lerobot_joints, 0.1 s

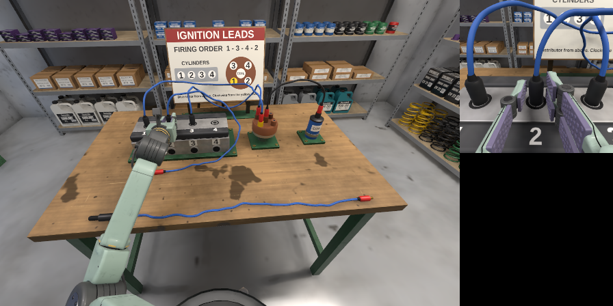R joints -69 53 66 111 153 49 -28, 903 156 138, 98 -1 -20, -1 -100 0, 28. Torso joints 603. Base. Head -6 42. Camera 239 -9 540, 74 -8 -66, -11 -99 0
{"j1.pos": -69.2, "j2.pos": 53.4, "j3.pos": 66.2, "j4.pos": 111.0, "j5.pos": 153.5, "j6.pos": 48.6, "j7.pos": -28.1, "grip.pos": 24, "t1.pos": 602.7, "forward.pos": 0.0, "left.pos": 0.0, "turn_left.pos": 0.0, "pan.pos": -6.1, "tilt.pos": 41.6}

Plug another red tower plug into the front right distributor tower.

{"j1.pos": -70.1, "j2.pos": 53.0, "j3.pos": 66.4, "j4.pos": 112.5, "j5.pos": 153.3, "j6.pos": 49.5, "j7.pos": -28.0, "grip.pos": 29, "t1.pos": 602.7, "forward.pos": 0.0, "left.pos": -0.1, "turn_left.pos": 0.0, "pan.pos": -6.1, "tilt.pos": 41.6}
